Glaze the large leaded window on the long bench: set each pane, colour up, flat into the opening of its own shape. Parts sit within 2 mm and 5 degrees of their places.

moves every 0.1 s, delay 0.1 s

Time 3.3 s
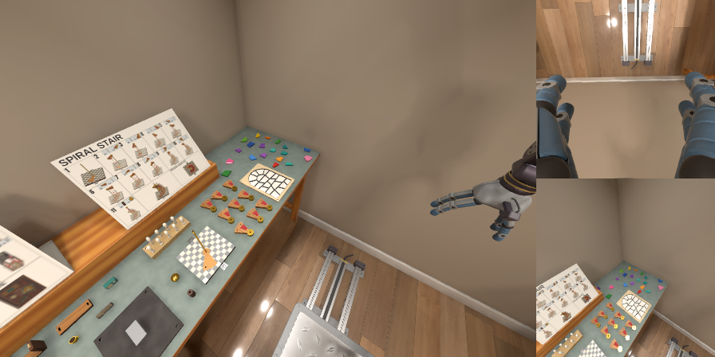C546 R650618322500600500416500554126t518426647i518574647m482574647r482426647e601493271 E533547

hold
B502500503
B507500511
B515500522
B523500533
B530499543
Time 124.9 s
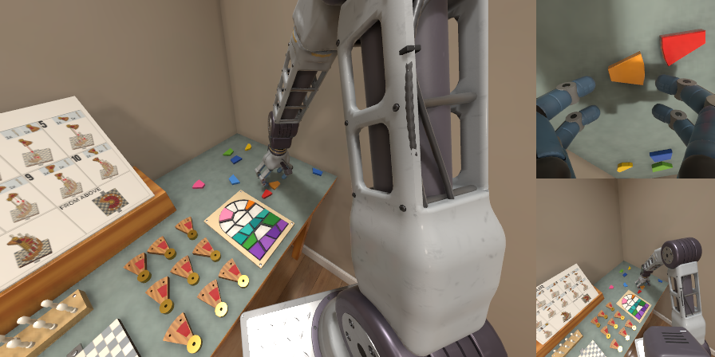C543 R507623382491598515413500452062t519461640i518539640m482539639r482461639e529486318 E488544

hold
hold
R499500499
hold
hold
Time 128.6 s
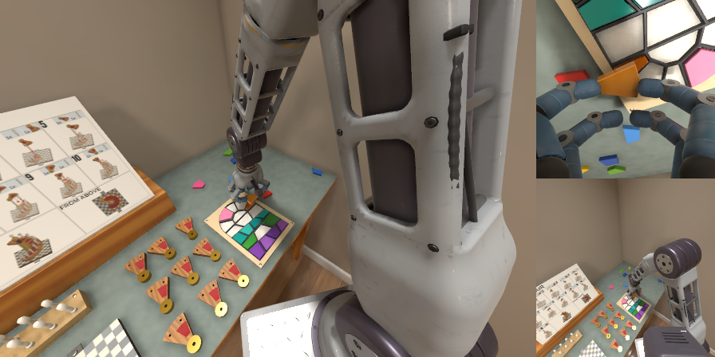C543 R483620354493599514413500451035t519468631i518519630m482512628r482489628e517480301 E488544

R465504460499499500500
R473507469
R481507478
R490505488499500500500
hold
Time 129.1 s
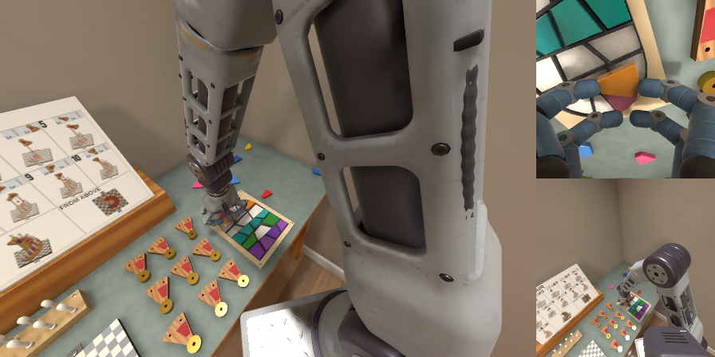C543 R466622335493599512413500450035t519468631i518519630m482512628r482489628e508480293 E488544

hold
hold
hold
R499501500
R498503500499499500500
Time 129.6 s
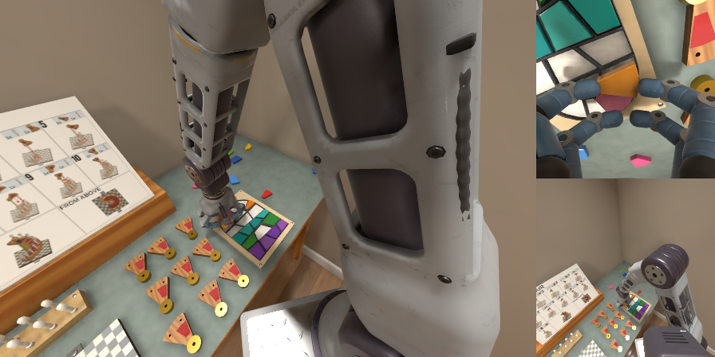C543 R466623334493599512413500450035t519468631i518519630m482512628r482489628e507481293 E488544

R498505500
R500507500
R500507500
R500506500
R500505500
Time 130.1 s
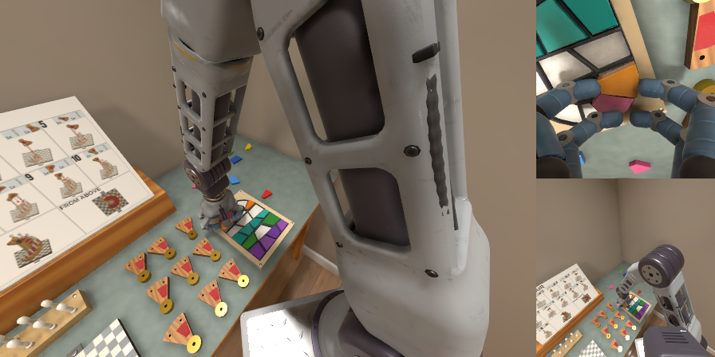C543 R465626334493599511414500449035t519468631i518519630m482512628r482489628e505482295 E488544

hold
R500502500
hold
hold
hold
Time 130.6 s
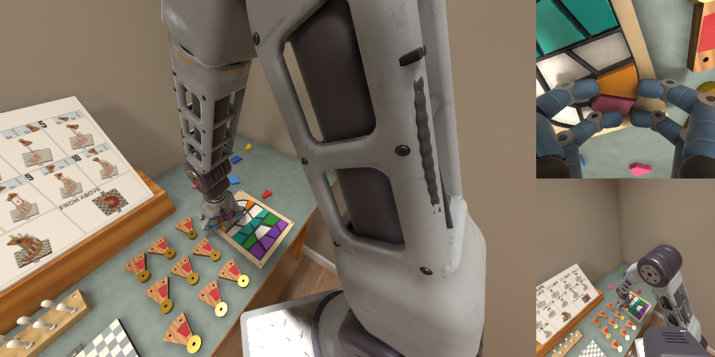C543 R465627334493599511414500449035t519468631i518519629m482512628r482489628e504483296 E488544

R500500500t500503500i500496499
R500499500t500501500i500499500
R500497500t500500501i500501500m500501500r500499500
R500496500
R500492500t500500501i500502500m500502500r500498500
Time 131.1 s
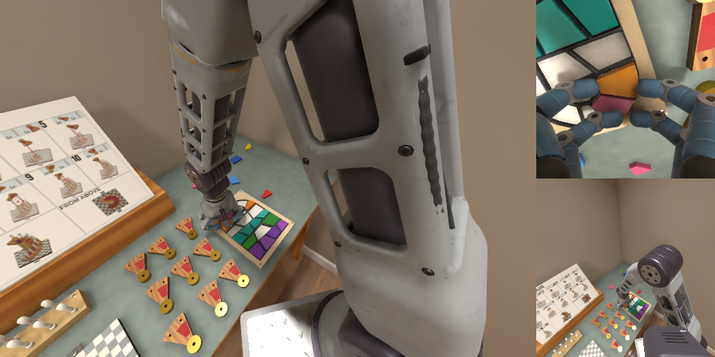C543 R465626334493599511414500449036t519467632i518519630m482512628r482489628e504483296 E488544

R498487502500501500500t500499502i500502500m500502500r500498500
R493480510500505500500t500495507i500506500m500506500r500494500
R487477520501510500500t500491513i500513504m500514502r500486502
R479479532501517500500t500488511i500516509m500520508r500480506
R473485542501522500500t500492507i500513509m500519510r500480510
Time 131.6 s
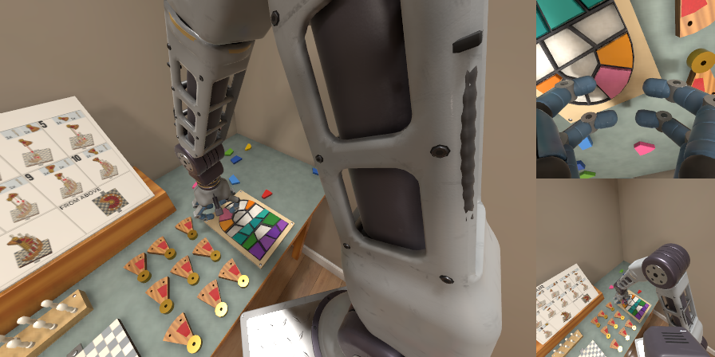C543 R460616342495599513407500462057t519458644i518531633m482524630r482476630e507481294 E488544

R470493546501524500500t499497502m500514509r500486509
R470497546501525500500t499499501i500503502r500492505
R470501546502525500500t500503500
R471504545502524500500t500503498
R472509542502522500500t500504497
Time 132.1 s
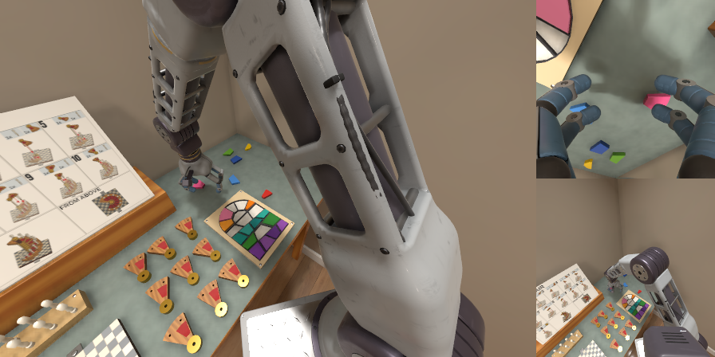C543 R446614364501599515400500503067t518456647i518538639m482538639r482462639e498489304 E488544

R474514538502520500500t500502496
R480519530501516500500t500502496
R486521521501512500500t500502496
R493515511t500503496
R497506503501502501500
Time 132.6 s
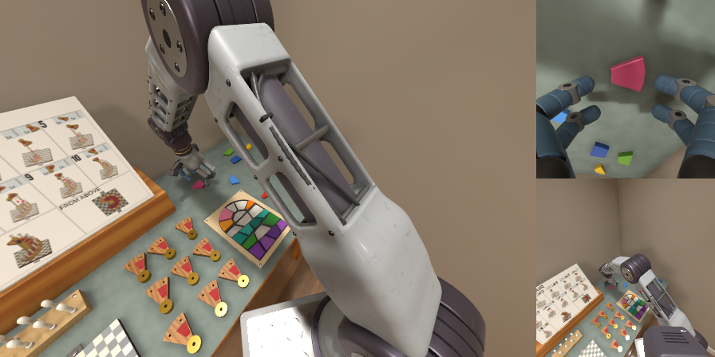C543 R435623380506599516405501532062t518460641i518538639m482538639r482462639e487506316 E488544

Rt500501499
R500500500
R500501500t500501499i500498498m500498498r500502498
R501505500500499500500t500505494i500495493m500495493r500505493
R501510500500498500500t500508492i500492492m500492492r500508492
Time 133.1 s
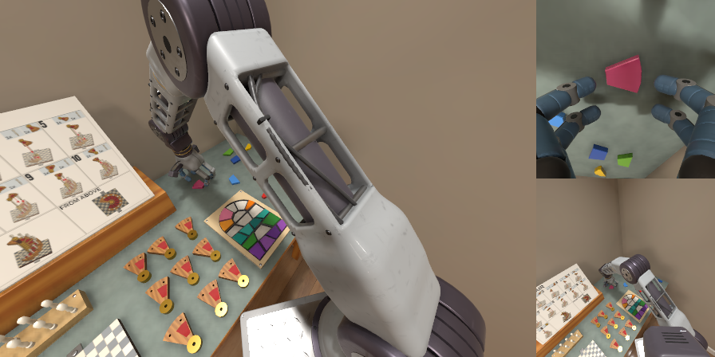C543 R435624381505599516406500533059t518462638i518537638m482537638r482463638e486507317 E488544

R501511500t500510493i500490494m500490494r500510494
R500509500i500490497m500490497r500510497
R500505500t500505499i500490499m500491499r500510499
Rt500503500i500490500m500490500r500511500
Rt500501501i500496500m500489500r500511500
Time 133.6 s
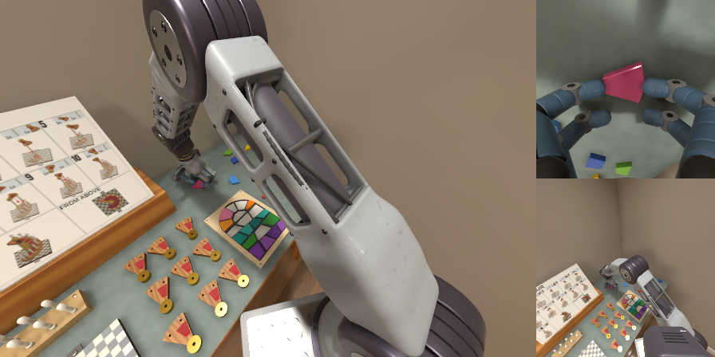C543 R435628381505599516405500531035t518473631i518524631m482523631r482477630e485509318 E488544

Rt500492503i500501499m500489499r500511500
Rt500508498i500497498m500499498r500500499
Rt500510497i500494497m500501498r500499498
Rm500502498
Rt500509498i500490497m500499499r500501499
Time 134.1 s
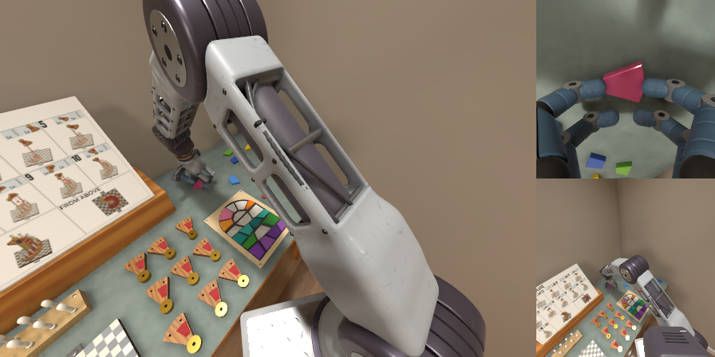C543 R435628381505599516405500531034t518474632i518524631m482516629r482484629e485509318 E488544

Rm500498499r500502499
R500500500t500508497i500489496m500497499r500503499
R500498500m500498499
R500494500
R500488500
R500485500
R500489500
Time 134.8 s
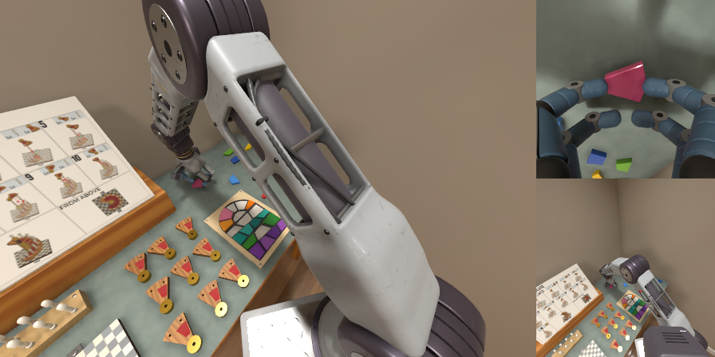C543 R435625381505599516405500531033t518475632i518525632m482513628r482487628e486507317 E488544

hold
hold
hold
R512496494500508499500
R526492486500517499500
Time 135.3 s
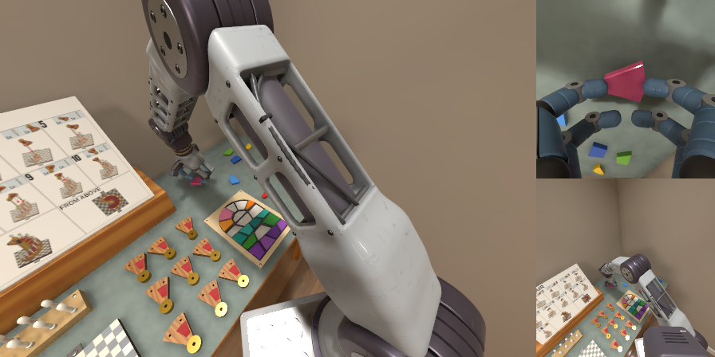C543 R436622381505599516405500532033t518475632i518525632m482513628r482487628e487506316 E488544

R541491477500527500500
R551495470500534500500
R557497466500538500500
R557500465499539500500
R556502465499539500500
